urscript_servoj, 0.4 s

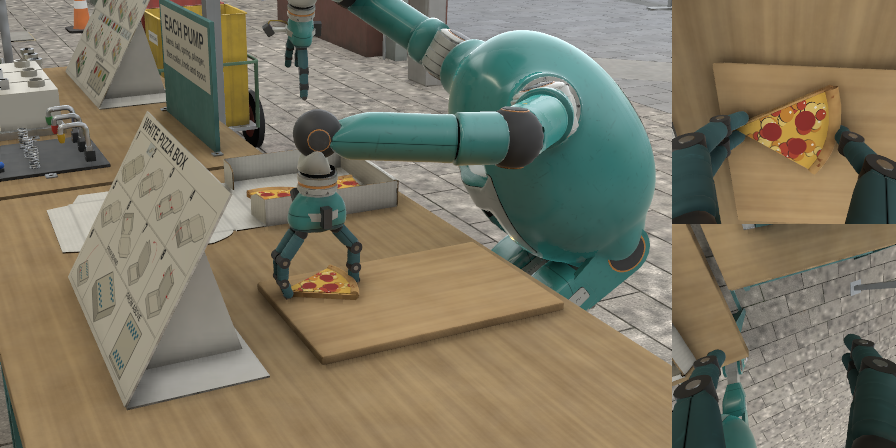R joints 147 88 -86 115 -71 113 -30, 438 -308 171, -1 -28 -96, -6 -96 28, 126, tips 0 -75 145, 12 73 147, -12 74 147. L joints 108 85 -69 70 -84 93 -161, 592 468 30, 2 0 -100, -99 -15 -2, 95, tips 0 63 145, 12 -47 146, -12 -52 147. Torso joints 302. Base. Camera 907 1736 647, -24 -90 -37, -96 26 0
servoj([2.5584, 1.5321, -1.5058, 1.9988, -1.2325, 1.9653, -0.5218]) # right
rq_move(0) # right
set_thumb([0.000, -0.075, 0.145]) # right
set_index([0.012, 0.073, 0.147]) # right
set_middle([-0.012, 0.074, 0.147]) # right
servoj([1.8900, 1.4862, -1.2112, 1.2157, -1.4577, 1.6164, -2.8080]) # left
rq_move(63) # left
set_thumb([0.000, 0.063, 0.145]) # left
set_index([0.012, -0.047, 0.146]) # left
set_middle([-0.012, -0.052, 0.147]) # left
set_torso([0.302])
set_base([0.000, 0.000, 0.0000])

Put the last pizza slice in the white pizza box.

rq_move(1) # right
set_middle([-0.012, 0.073, 0.147]) # right
servoj([1.8992, 1.4835, -1.2100, 1.2081, -1.4563, 1.6356, -2.8100]) # left
rq_move(101) # left
set_thumb([0.000, 0.049, 0.146]) # left
set_index([0.012, -0.037, 0.146]) # left
set_middle([-0.012, -0.042, 0.147]) # left
